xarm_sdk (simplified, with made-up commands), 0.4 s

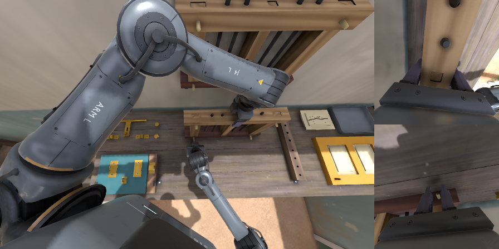R 361 60 32, 45 26 -85, -51 86 0, 24. L 519 -54 261, 0 0 -100, -86 -51 0, 64. Base. Camera 208 26 812, 30 16 -94, 48 -88 0
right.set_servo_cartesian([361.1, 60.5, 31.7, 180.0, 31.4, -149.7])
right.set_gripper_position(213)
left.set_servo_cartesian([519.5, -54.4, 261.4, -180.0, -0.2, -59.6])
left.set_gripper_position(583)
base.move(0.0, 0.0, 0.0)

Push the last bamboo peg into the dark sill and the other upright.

right.set_servo_cartesian([312.8, 32.0, 68.7, 179.9, 31.5, -149.7])
right.set_gripper_position(575)
left.set_servo_cartesian([519.6, -54.8, 261.3, -180.0, -0.2, -59.6])
left.set_gripper_position(800)
